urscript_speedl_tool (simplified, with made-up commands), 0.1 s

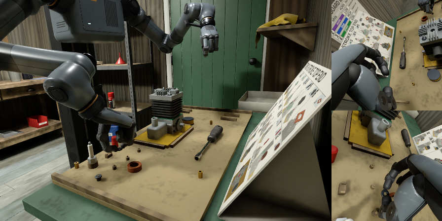R -135 244 503, 0 100 -1, 86 0 51, 4, tips 17 31 108, 25 58 109, 6 44 64, -13 42 57. L 174 17 890, 0 100 0, -2 0 100, 10, tips 18 -28 107, 26 -65 109, 6 -44 75, -13 -40 67. Base. Camera 301, -1 26 96, 100 5 0

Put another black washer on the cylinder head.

right: speedl(in_tool([0.104, 0.182, -0.174, 0.00, 0.00, 0.00]), a=5)
right: rq_move(255)
right: set_thumb([0.000, 0.000, 0.000])
right: set_index([0.000, 0.000, 0.000])
right: set_middle([0.000, 0.000, 0.000])
right: set_ring([0.000, 0.000, 0.000])
left: speedl(in_tool([0.000, 0.000, 0.000, 0.00, 0.00, 0.00]), a=5)
left: rq_move(228)
left: set_thumb([0.000, 0.000, 0.000])
left: set_index([0.000, 0.000, 0.000])
left: set_middle([0.000, 0.000, 0.000])
left: set_ring([0.000, 0.000, 0.000])
set_base([0.000, 0.000, 0.00])
